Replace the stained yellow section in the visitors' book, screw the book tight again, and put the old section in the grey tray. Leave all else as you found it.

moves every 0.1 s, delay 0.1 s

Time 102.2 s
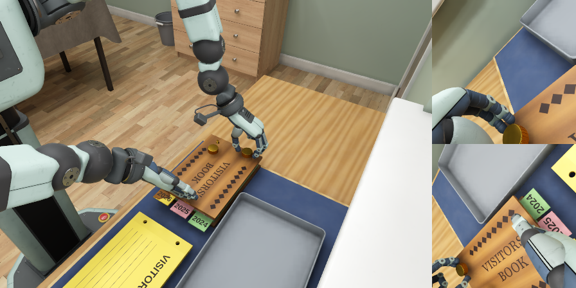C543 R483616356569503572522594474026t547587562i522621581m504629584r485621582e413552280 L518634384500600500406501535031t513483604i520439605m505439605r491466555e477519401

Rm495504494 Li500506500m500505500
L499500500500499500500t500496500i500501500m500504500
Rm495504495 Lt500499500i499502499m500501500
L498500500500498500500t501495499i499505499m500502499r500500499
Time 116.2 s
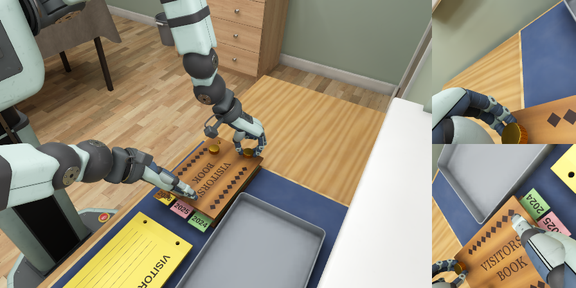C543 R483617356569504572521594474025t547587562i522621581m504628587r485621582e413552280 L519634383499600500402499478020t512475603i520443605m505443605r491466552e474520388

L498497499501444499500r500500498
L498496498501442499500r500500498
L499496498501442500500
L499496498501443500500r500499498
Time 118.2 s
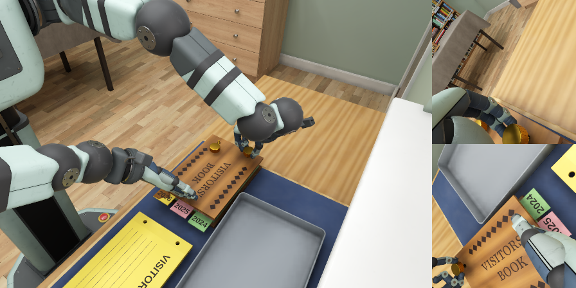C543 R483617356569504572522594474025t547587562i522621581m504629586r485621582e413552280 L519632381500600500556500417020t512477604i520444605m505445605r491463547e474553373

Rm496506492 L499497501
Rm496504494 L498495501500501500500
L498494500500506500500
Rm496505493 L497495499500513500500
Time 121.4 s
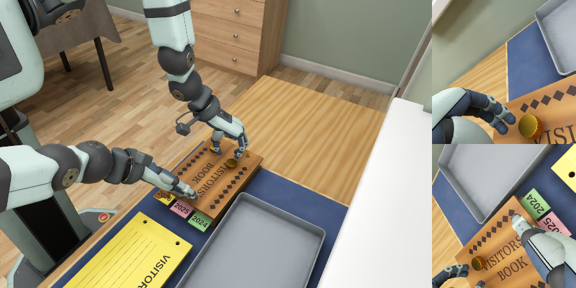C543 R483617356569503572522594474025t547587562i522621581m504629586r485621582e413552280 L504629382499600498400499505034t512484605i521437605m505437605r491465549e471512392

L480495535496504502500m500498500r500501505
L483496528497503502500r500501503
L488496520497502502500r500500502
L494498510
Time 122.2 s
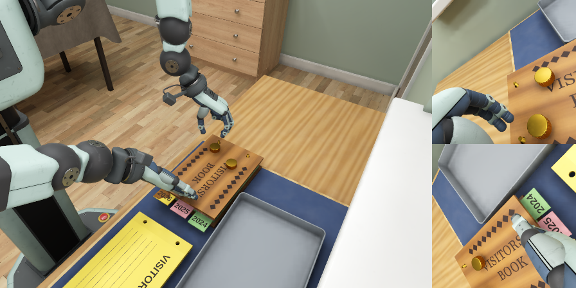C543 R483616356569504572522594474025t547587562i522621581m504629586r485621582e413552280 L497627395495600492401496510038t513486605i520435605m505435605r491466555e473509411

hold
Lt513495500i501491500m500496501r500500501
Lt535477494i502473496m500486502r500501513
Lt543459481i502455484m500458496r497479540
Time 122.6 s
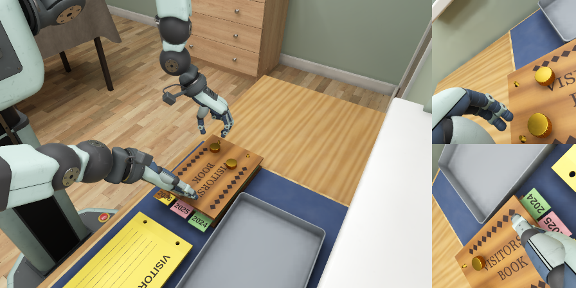C543 R483616356569504572522594474026t547587562i522621581m504629586r485621582e413552280 L497627395495600492401496510040t529479605i521424605m505430607r492467559e473509411

Lt530446467i501460480m499445483r495435539
Lt503448463i500475484m498461484r494418513
Lt488465475i500491493m498479484r497438488
Lt490486491i501494494m499495495r499473485
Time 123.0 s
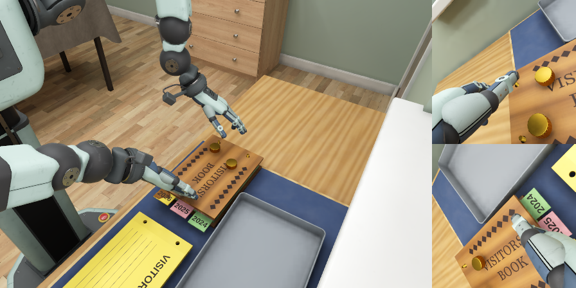C543 R483616356569504572522594474026t547587562i522621581m504629586r485621582e413552280 L497627395495600492401496510026t556419565i522384586m504377591r486390592e473509411

Lt495498501i501500500m500506505r500492493
Lt496507509i502509508m500543518r501518511
Lt489511513i502516513m501581499r504564510
Rm496505491 Lt482515512i501519513m501578459r506583478
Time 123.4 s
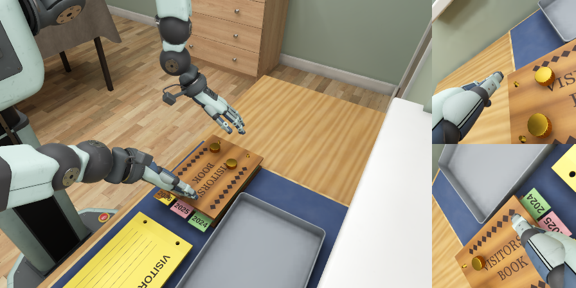C543 R483616356569504572522594474026t547587562i522621581m504629586r485621582e413552280 L497627395495600492401496510002t546421573i524391592m504422606r487410600e473509411

Lt482512507i501513508m500545451r505559450
Rm496506490 Lt488507502
Rm496505492 Lt494502499i500506503
Rm496506491 Lt499502501m500500495
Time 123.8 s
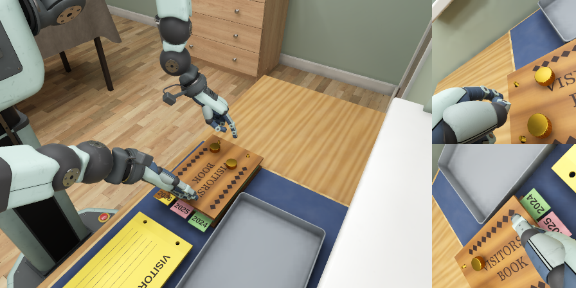C543 R483617356569504572522594474025t547587562i522621581m504628584r485621582e413552280 L497627395495600492401496510000t528432579i525404600m504467558r492469551e473509411

Rm496506492 L500500500t500502501m500499496r500500498
R497497500m496506493 L502500503t500502501
R497493500499500502500 L504501507
R499490501495500505500 L505502510
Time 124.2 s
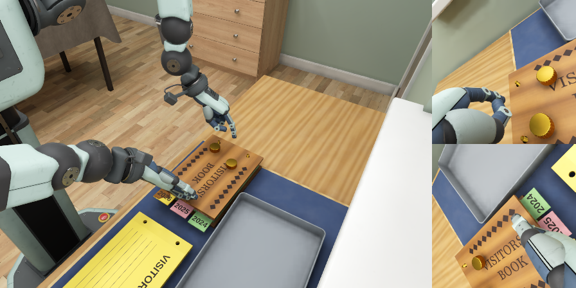C543 R483615356569506572520594473028t547587562i522621581m500633578r485621582e413551280 L498628397495600492401496510000t528434580i524407602m504466554r492469549e474510413

R500489502490500507500m499503497 L506502511
R500491503486501509500m503498504 L506502510
R500493503485501510500 L505502509
R500495502487501509500m503496506 L503502507
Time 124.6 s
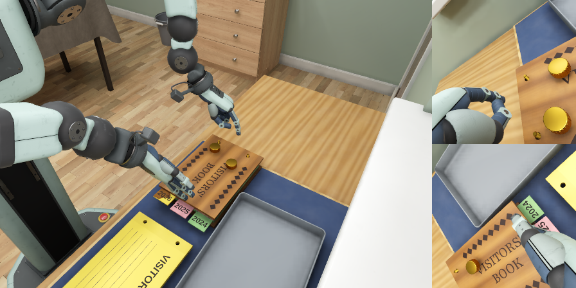C543 R484613357568526569509590457027t547587562i522621581m502633580r485621582e418539289 L501629401495600492401496510000t527434580i524407602m504466554r492469549e474511418

R500496501491501506500m501496505 L502500504
R499498500495501503500 L501499502
L499499500
hold
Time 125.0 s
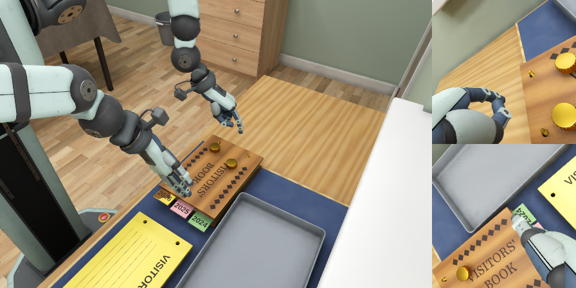C543 R484612357567536565504586449025t547587562i522621581m503629585r485621582e420535294 L502629402495600492401496510000t527434580i524407602m504466554r492469549e474511419

hold
hold
hold
R498505499 L499506499
R498512498 L498512498
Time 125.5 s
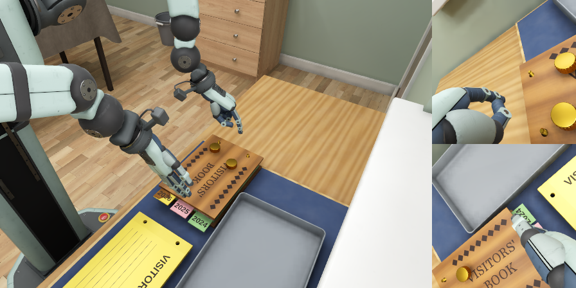C543 R484613357567536565504586449025t547587562i522621581m503629585r485621582e420536294 L502630402495600492401496510000t527434580i524407602m504466554r492469549e475512419

R498517497 L498517498
R498519497 L498519498500499500500
R498516499 L498516499
R499511500 L498511500
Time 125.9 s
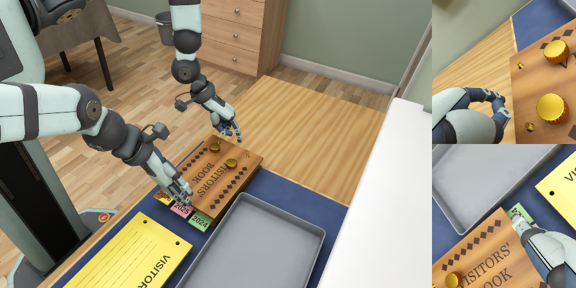C543 R484621356567536565504586449025t547587562i522621581m503629585r485621582e421541294 L501639401495600493401496509000t527434580i524407602m504466554r492469549e479520417

R499506501 L498505499
R500502502 L497502498
R502500504 L496500496
R503499506 L494499494
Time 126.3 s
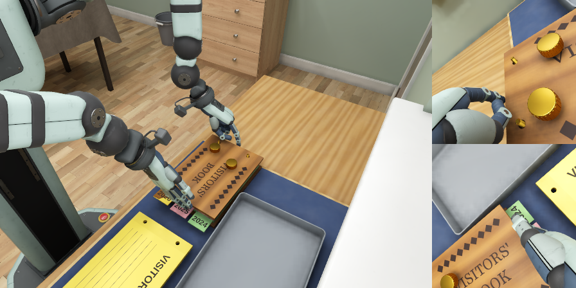C543 R484622357567536565504586449025t547587562i522621581m503629585r485622582e421542295 L501640400495600492401496509000t527434580i524407602m504466554r492469549e480522416

R503499507m500499501 L494499493
R503499507m500499501 L495499495
R503499506m500497504 L496499496
R502498505 Li502503501
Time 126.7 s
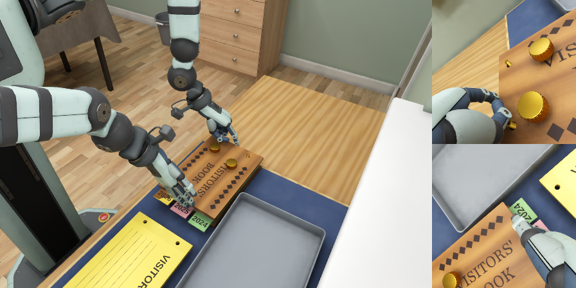C543 R485623359566538565502585448027t547587562i522621581m504632581r486625578e422542298 L499640399495600493400496509000t527434580i522405601m504466554r492469549e480522414

Rm500496506r499497504
hold
Rr499496505 Li503504502
Rr499495506 Li503505502
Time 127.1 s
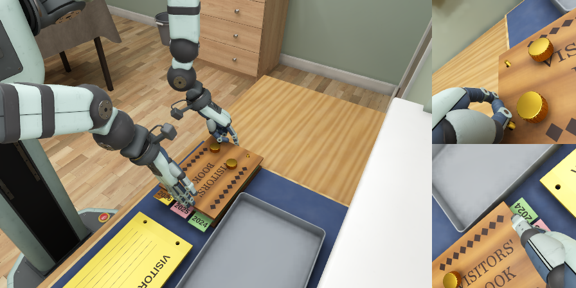C543 R485623359566538564502585447027t547587562i522621581m503632582r485625578e423542298 L499640399495600493400496508000t527434580i522405601m504466554r492469549e480522414

Rr499495507 Li504506502
R501499504r499494507 L498499497i504505502
R501499505m501494507r500493508 Li504506502
R502499506r500492509 L497499496i505506502
L496499495
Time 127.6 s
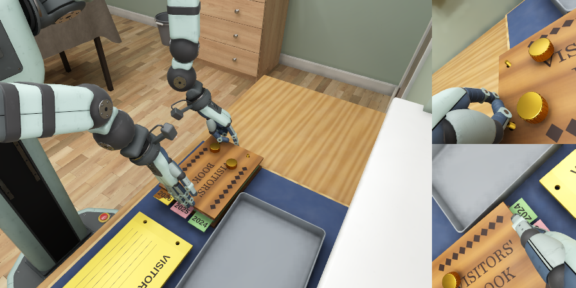C543 R486623359566539564502585447027t547587562i522621581m504632582r485624579e423542299 L499640398495600493400496508000t527434580i522406601m504466554r492469549e480522414

R503498507m500493508 Li505507502
R503497507r499492509 L496498495i506507502
R502494507m500492509r499491510 L496495495i506508502
R502491507m500491510 L496492495
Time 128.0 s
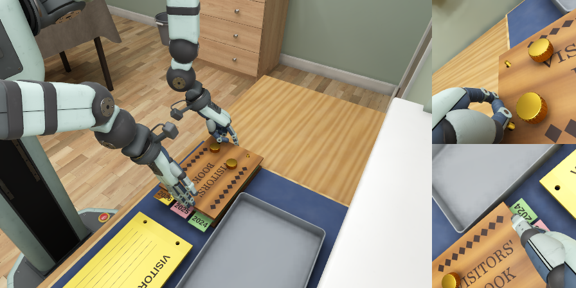C543 R486623359566540564501584446027t547587562i522621581m503632582r485625578e423542299 L499639398495600493400496507000t527434580i522406601m504466554r492469549e480521413

R502487507r500489511 L496490495i506509503
R501485507m501490511r500489512 L496488496i507509503
R501483507m502489511r500489512 L496485496
R502481507m502489511r500488512 L496483495
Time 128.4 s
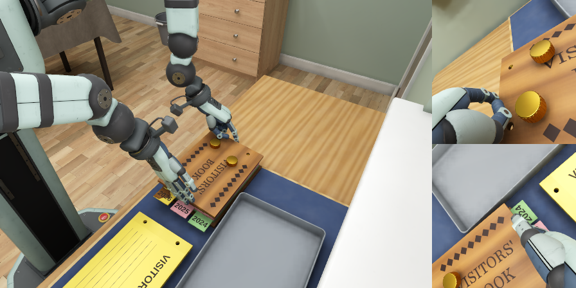C543 R486618359566540564501584446027t547587562i522621581m503631583r485624579e422539299 L499635398495600493400496507000t527434580i522406601m504466554r492469549e478517414

R502481507m502488512 L496483495i508510502
R502483508 L496484495
R502488508m501489511r501488511 L495490494
Rm501489511 Li509510503
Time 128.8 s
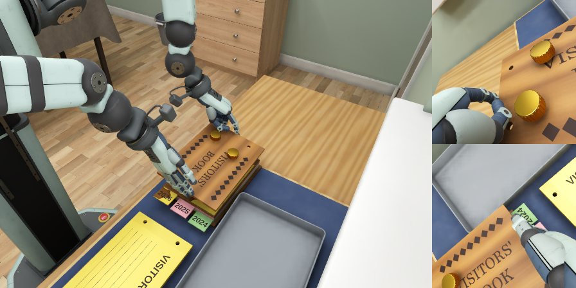C543 R486613359566540564501584446026t547587562i522621581m504629585r485622581e421535298 L499630399496600493400496506000t527434580i522407601m504466554r492469549e475511414

Rr500488511
Rm500489511r500488511 Li509511503
hold
Rr500488512 Li510512503
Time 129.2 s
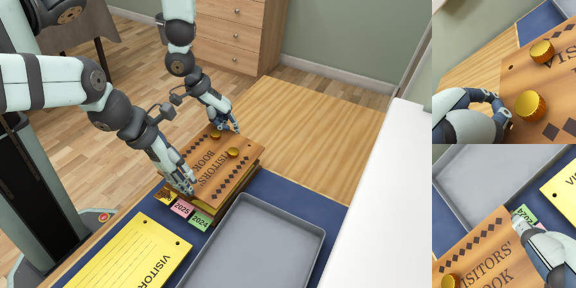C543 R486613359566540563501584446026t547587562i522621581m504629585r486622581e421535298 L499630399495600493400496506000t527434580i522406601m504466554r492469549e475511414

R501496507r499488512 L495498493i510512503
R496496504502499494500m500488511 L492498488i510512503
R490497498500499491500 L487498480i510512503
R483497485r500488511 L478499468i511512503
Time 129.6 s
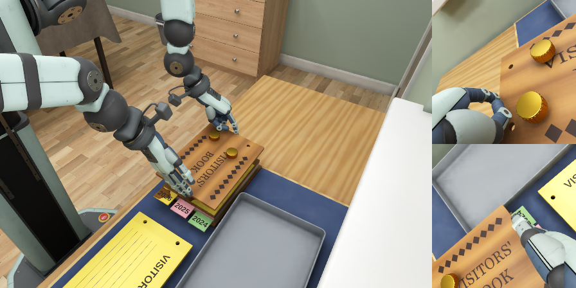C543 R483613357568539562505582443025t547587562i522621581m504629586r485622582e420534297 L498630397495600493400496506000t527434580i523407602m504466554r492469549e474511411

R477496473 L470499457
R473496464 L465499450i510513503
R472496462 L463499447500504500500i510512502
R471496462e464504454 L462499447
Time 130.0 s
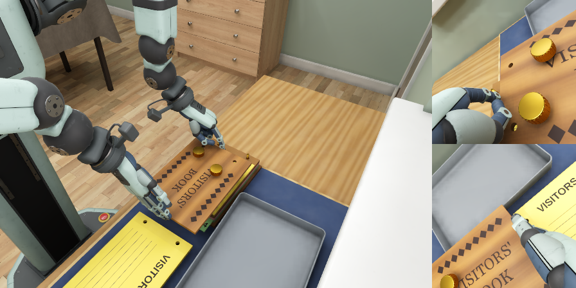C543 R470613337568539562505582442025t547587562i522621581m504629586r485622582e411531281 L485629376496600494400496507000t527434580i524408602m504466554r492469549e468512384

R471495462e458508453 L462500448i510512502e462506443
R472495462504499496500 L463500449e472507462
R472496462m500489510 L464500448e484509477
R472497462 L464499447e492512484
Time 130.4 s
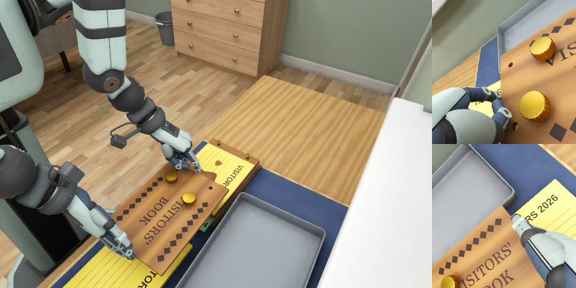C543 R458613320569539562506581442025t547587562i522621581m504628586r485622582e391532264 L473629359496600494400496506000t527434580i525408602m504466554r492469549e455515366

R473498463 L464500448e497516486
R477502469 L468505454e501523486
R482509477m500489511 L474512462i508511502e504529487
R490517489 L482520474e507534489
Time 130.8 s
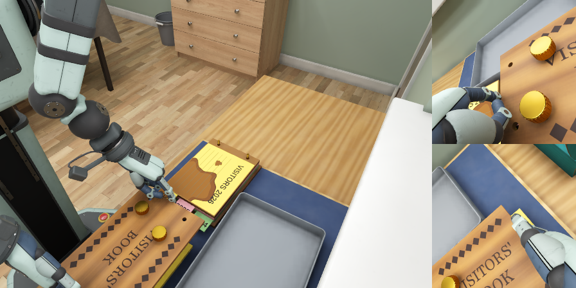C543 R446616303569539562506582443025t547587562i522621581m504629585r485622582e369536254 L462632342496600494400497506000t527434580i525408602m504466554r492469549e455524360

R498522499m500489511 L489524485498504501500e509535493
R502520505 L493522491e508531496
R504514508 L495517494i508510502e507523499
R503507509r500487511 L494510495e502513498
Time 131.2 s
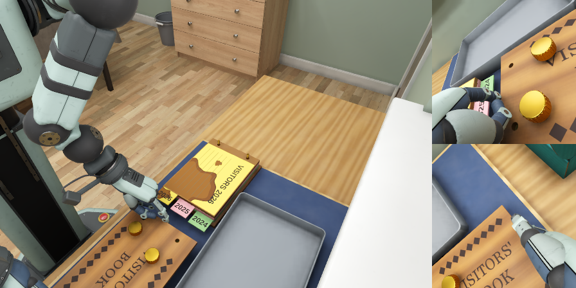C543 R445625300568539562506582442026t547587562i522621581m504629585r485622581e368543252 L460641339496600494400496506000t527434580i525409602m504466554r492469549e459537358

R503502510 L494504495
L495501495
hold
Rm499489510r499488511 Li508510503
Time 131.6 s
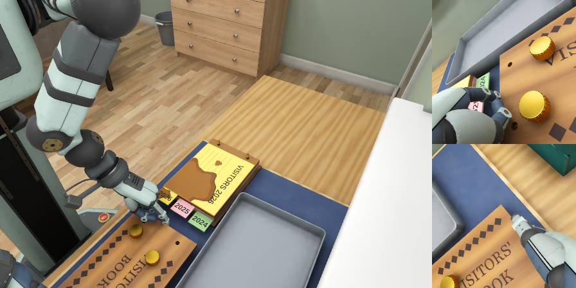C543 R445626300569539561506581442025t547587562i522621581m504629586r486621582e368544252 L460643339496600494400497506000t527434580i525408602m504466554r492469549e459538358

hold
Rr499488511
hold
R504497509m499490510r499488512 Li507512503
R503497508 L496500497
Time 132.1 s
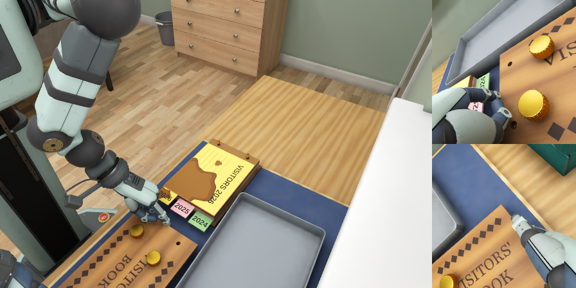C543 R445626300569539561506581442025t547587562i522621581m504629586r485621582e368544252 L460643339496600493400497506000t527434580i525406602m504466554r492469549e459538358

R502497506m498490510 L497500499
R500497503 L499499502i507512502
R498497501 L501499504
R497497500m499491508r499491508 L502499505
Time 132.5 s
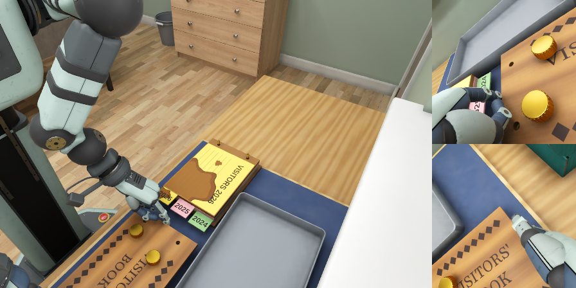C543 R444626299569538562506582443023t547587562i522621581m503625590r484618586e365544252 L461642340496600493400496507000t527434580i527412603m504466554r492469549e460537359

R497496499m500495504r500492506 L502498505
R498496500r501494504 L501497505
R499495501m501499501r501497502 L501496503i502503501
R499491501m501499500r501497502 L501492502i500502500
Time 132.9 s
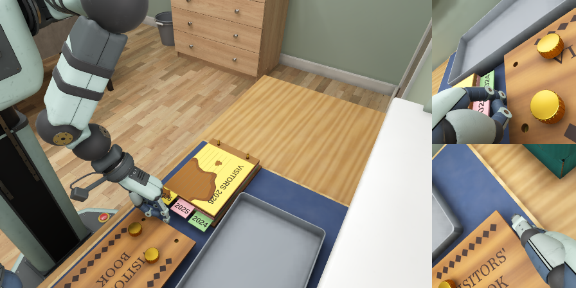C543 R443625298569536563508583445022t546587562i522621581m503621593r484613590e362544251 L462642342495600493400496509000t527434580i530417604m504466554r492469549e461536360

R500486502m501501499r501498502 L502487503i499500500
R504479508m501506494r501504497 L505480509i499499500
R509474516r501507494 L510475516i497493499
R517476527501500501500m500506494r500508493 L516477525i497492498
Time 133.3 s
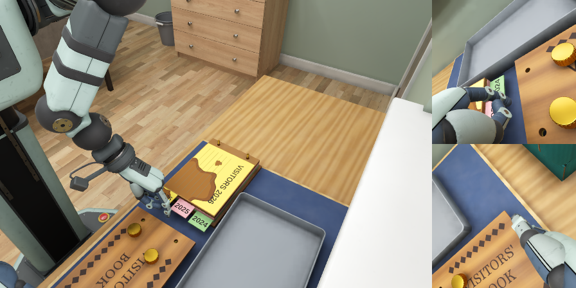C543 R444617301569534564509584446024t547587562i522621581m504625589r486616588e363539252 L464634345495600493401496509000t527434580i529415604m504466554r492469549e463529365

R523483535r500506494 L521483533i496493498
R528491542500500501500 L526491539i497496499
R530496545501500501500e557493524 L528497542e528496550
R531499547501500501500e556497529 L528499544e528500559
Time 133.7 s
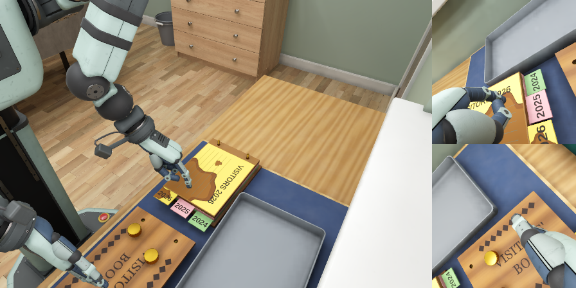C543 R456612317568535564507584447025t546587562i522621581m504629586r485621582e385533260 L475630361495600493401496509000t527434580i525408602m504466554r492469549e473523382

R531499547501500501500e553498533 L528499545
R531499547501500501500e549499537 L528499544499500499500
R530499547501500502500e544500540 L528499544
R529500546e538503540 L528499543
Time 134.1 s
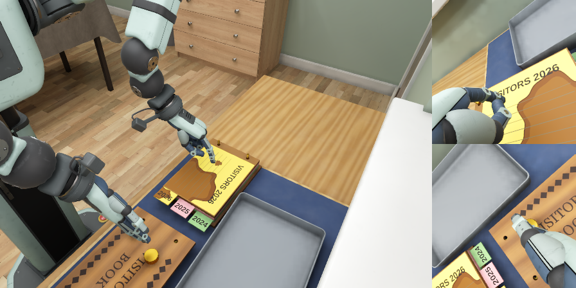C543 R470612337567535565505585448025t546587562i522621581m504629586r485622582e406532275 L487630380495600492401496509000t527434580i525407602m504466554r492469549e481523415

R528499544500499501500 L527499542
R525500539501499501500 L524500537
R521501533 L520501531
R516501523 L514501523501501499500
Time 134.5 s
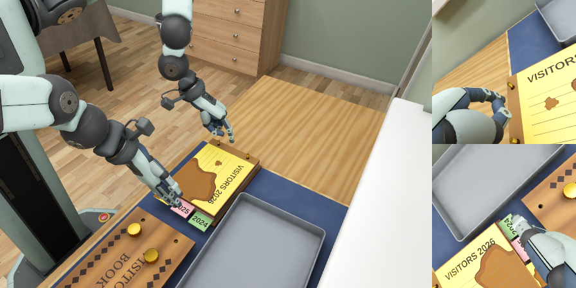C543 R481613354566536566504586449025t546587562i522621581m504629586r485622582e418534291 L498630396495600492401496509000t527434580i525407602m504466554r492469549e474529448

R510500515 L509500515
R505500507 L504500507
L501499502
hold
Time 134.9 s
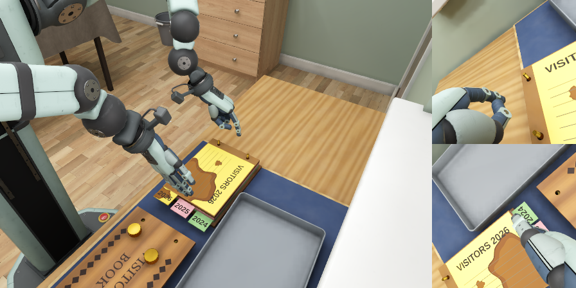C543 R485613358566536566504586449025t546587562i522621581m504629586r485622582e420535295 L500631400495600492401496510000t527434580i525407602m504466554r492469549e470531455

hold
hold
hold
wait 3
R498505499 L499505499
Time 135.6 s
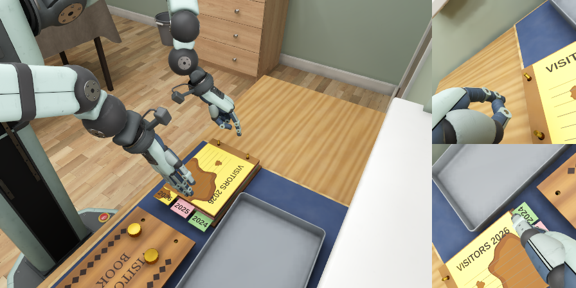C543 R485613358566536566504586449025t546587562i522621581m504629586r485622582e420535295 L500631400495600493401496510000t527434580i525407602m504466554r492469549e470531455

R498512498 L498512498500499500500
R499518498 L497518498
R500520497 L497521497
R499517498 L498518498
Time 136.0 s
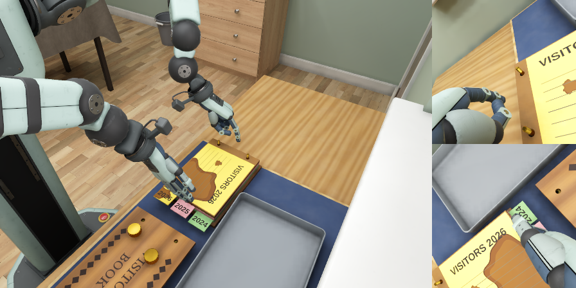C543 R485620358566536566504586449025t546587562i522621581m504629586r485622582e421540295 L500638400495600493400496509000t527434580i525407602m504466554r492469549e474535451

R498512499500501500500 L498512499
R499506501 L498506499
R500502503500500500500 L497502498
R502502505 L496500496
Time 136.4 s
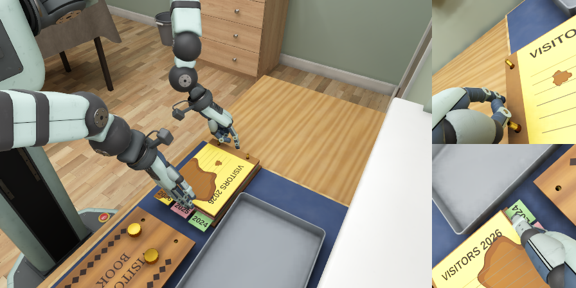C543 R485623358567536565504586448025t546587562i522621581m505629585r485622582e422543296 L500641399496600493400496509000t527433578i525407602m504466554r492469549e476537449

R504502507 L495500494t500502501
R504501507 L494501493
R504501507m497499501 L494500494t500503502
R503501506m496499502r500499501
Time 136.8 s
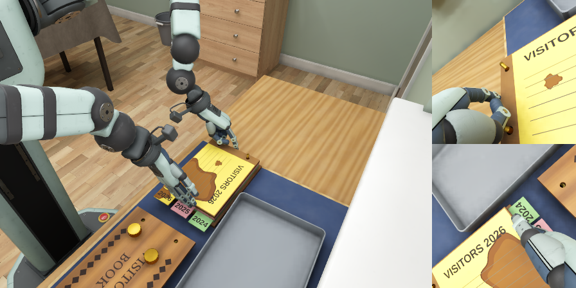C543 R486623360566538564503585447026t546587562i522621581m506631583r485624580e423543299 L498641397496600493400496509000t527434578i522405601m504466554r492469549e477537446

Li502503501
Rm495497504r500497504 Lt500500501i502504502
R500501503m495497503 L498499497t500499500i503505502
Rr500496505 Li503506502
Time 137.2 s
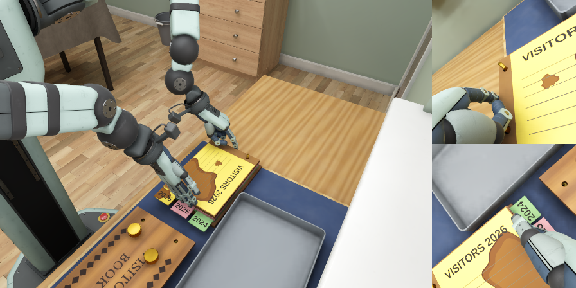C543 R487623360566539564502585447027t546587562i522621581m505631583r485624579e423543300 L498642397496600493400496508000t527435580i521404601m504466554r492469549e478536445

Rm495497503r500495506
Rm494495506 Li504506502
R500501504m494495505r500494506 Li504507502
R501501505m494495506 L497499497
R502501506m494494506r501494506 L496499496i505508503
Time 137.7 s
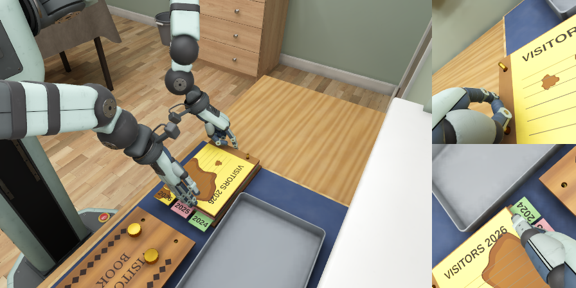C543 R487623360566539564502584446026t546587562i522621581m505630583r484623580e423542300 L498642397496600493400496508000t527434579i521406601m504466554r492469549e478536445

R502501507r501495506 L496499495
Rm494493507r501495506
R502500507m494494507 L497498495i505509503
R501497507m494494507r501494507 L496496495i506510503
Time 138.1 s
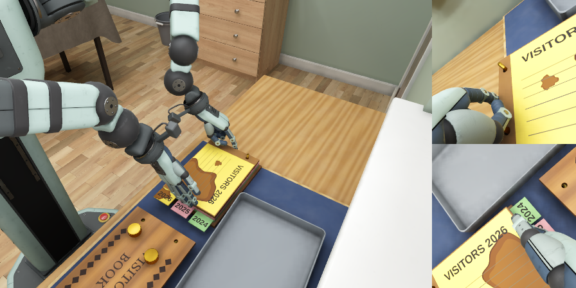C543 R487624360566540563502584445026t546587562i522621581m504631583r484624579e424542301 L498642397496600493400497507000t527434579i521405601m504466554r492469549e478536444

R501493507r502493508 L496492496
R501490507m495492509 L496489496i507510503
R500486507 L496487496i507510503
R500482507m497491510r503492509 L496484496i508510503
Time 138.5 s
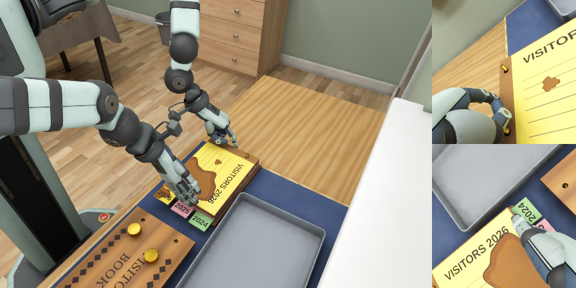C543 R487622360566540564502584446027t546587562i522621581m502632582r484624578e423541300 L498639397496600493400496507000t527434579i520406601m504466554r492469549e477534445

R501481506m498489511r503491510 L496482495i508511503
R501482506 L496482495i509511503
R501483507m498489511r504491510 L496485495e495493506
R502488507m499489511r504490511 L496490495i509511503
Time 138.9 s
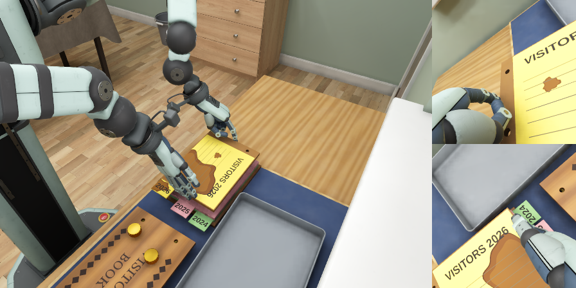C543 R487616360566539564502584446026t546587562i522621581m502631583r484624579e422536300 L498633397496600493400496507000t527434579i521407602m504466554r492469549e475530447

Li510511503
Rm498489511r504489512
Rm498489512r503488512 Li510511502
Rr503489512 Li510510502
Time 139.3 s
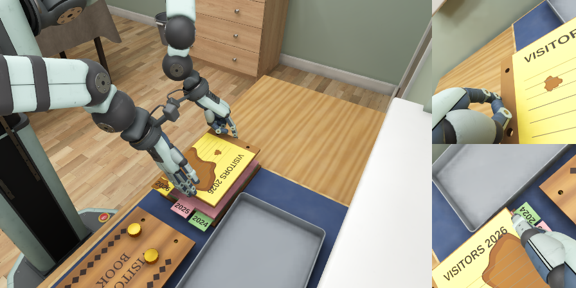C543 R487614360566540564502584446026t546587562i522621581m503630583r485624580e422536300 L498631397496600493400496506000t527434579i523407602m504466554r492469549e475530447

R502495508m498488512r503488512 Li510511502
R505495505m498489511r503487512 L499497490
R509495500504500497500 L504497484
R517495491504501496500m497488511 L512497475499505500500i510511502
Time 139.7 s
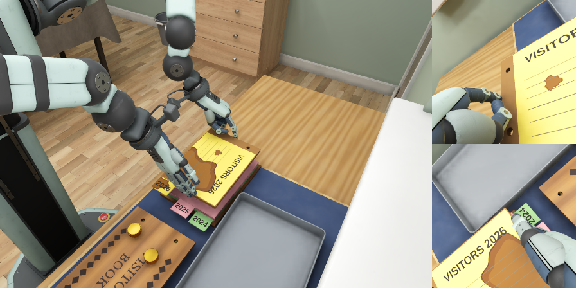C543 R488614359566540563501584445026t546587562i522621581m504630585r486622581e422536299 L499631396496600493400496506000t527434579i524407602m504466554r492469549e476529444

R524495483505502496500 L519497466499506500500
R528495477505502497500m497488511 L524497460499507501500
R531495474505502497500m497488511r502488511 L526497456499507501500
R532495474505502497500 L527497456498507500500
